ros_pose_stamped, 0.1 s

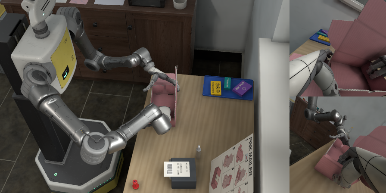R 593 -65 782, 0 23 -97, -8 97 23, 10, tips 16 34 132, 25 61 134, 6 61 133, -12 47 61. L 557 114 789, 11 -81 -58, -95 -25 17, 104, tips 6 39 114, 25 -143 111, 6 -143 112, -11 -143 108. Base. Camera 807 -1145 2259, -17 63 -76, 98 19 -6
right_pose: {position: {x: 0.5933, y: -0.0647, z: 0.7821}, orientation: {x: -0.037, y: 0.993, z: 0.114, w: 0.004}}
right_gripper: {position: 0.0105}
right_thumb: {thumb_x: 0.0160, thumb_y: 0.0342, thumb_z: 0.1323}
right_index: {index_x: 0.0249, index_y: 0.0606, index_z: 0.1340}
right_middle: {middle_x: 0.0065, middle_y: 0.0613, middle_z: 0.1329}
right_ring: {ring_x: -0.0115, ring_y: 0.0473, ring_z: 0.0608}
left_pose: {position: {x: 0.5575, y: 0.1140, z: 0.7887}, orientation: {x: 0.729, y: -0.510, z: 0.310, w: 0.336}}
left_gripper: {position: 0.1037}
left_thumb: {thumb_x: 0.0057, thumb_y: 0.0394, thumb_z: 0.1145}
left_index: {index_x: 0.0252, index_y: -0.1434, index_z: 0.1112}
left_middle: {middle_x: 0.0064, middle_y: -0.1427, middle_z: 0.1122}
left_ring: {ring_x: -0.0108, ring_y: -0.1430, ring_z: 0.1083}
base: {forward: 0.0000, left: 0.0000, turn_left: 0.000}

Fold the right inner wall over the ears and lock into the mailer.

right_pose: {position: {x: 0.5911, y: -0.0640, z: 0.7636}, orientation: {x: -0.031, y: 0.993, z: 0.110, w: -0.013}}
right_gripper: {position: 0.0003}
right_thumb: {thumb_x: 0.0180, thumb_y: 0.0593, thumb_z: 0.1233}
right_index: {index_x: 0.0229, index_y: 0.0496, index_z: 0.1300}
right_middle: {middle_x: 0.0065, middle_y: 0.0533, middle_z: 0.1289}
right_ring: {ring_x: -0.0106, ring_y: 0.0456, ring_z: 0.0619}
left_pose: {position: {x: 0.5591, y: 0.1137, z: 0.7875}, orientation: {x: 0.729, y: -0.509, z: 0.308, w: 0.338}}
left_thumb: {thumb_x: 0.0057, thumb_y: 0.0402, thumb_z: 0.1138}
left_index: {index_x: 0.0244, index_y: -0.1413, index_z: 0.1123}
left_middle: {middle_x: 0.0066, middle_y: -0.1423, middle_z: 0.1119}
left_ring: {ring_x: -0.0110, ring_y: -0.1429, ring_z: 0.1084}
base: {forward: 0.0001, left: 0.0002, turn_left: 0.001}
